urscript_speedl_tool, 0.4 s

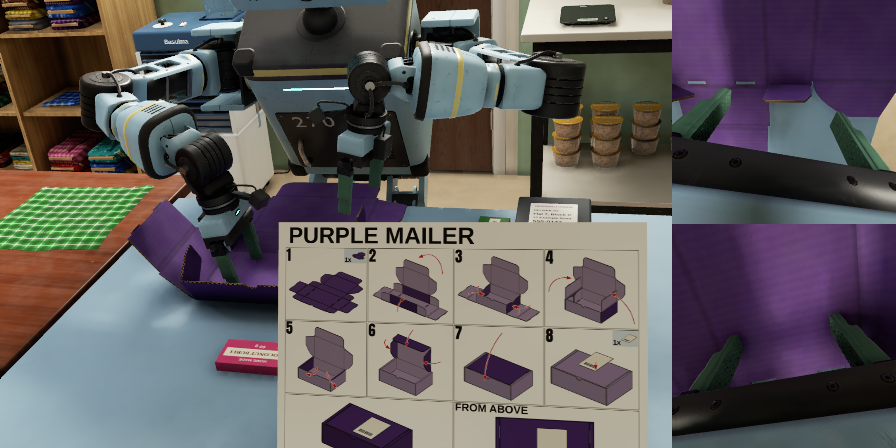R -228 679 1150, 17 98 -5, -25 0 -97, 95. L -17 584 1208, -15 99 1, 45 6 89, 110. Base. Camera 695, -5 47 88, 99 10 0

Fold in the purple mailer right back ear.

speedl(in_tool([0.000, 0.000, 0.000, 0.00, 0.00, 0.00]), a=5) # right
rq_move(33) # right
speedl(in_tool([-0.006, 0.000, 0.002, -0.06, -0.11, -0.47]), a=5) # left
rq_move(0) # left
set_base([0.000, 0.000, 0.000])
